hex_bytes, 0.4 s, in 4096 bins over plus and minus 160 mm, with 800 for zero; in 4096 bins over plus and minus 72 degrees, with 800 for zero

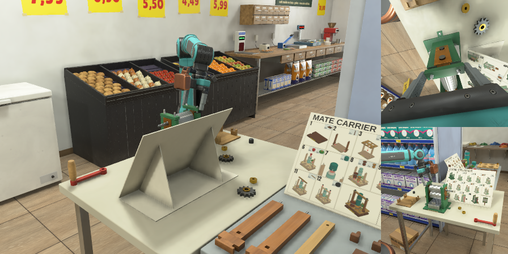R 10 368 1419, -20 96 -20, 73 0 -69, 92. Base. Camera 1401, 0 31 95, 100 0 0

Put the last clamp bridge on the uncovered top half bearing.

8147FA84580080080041F800800800
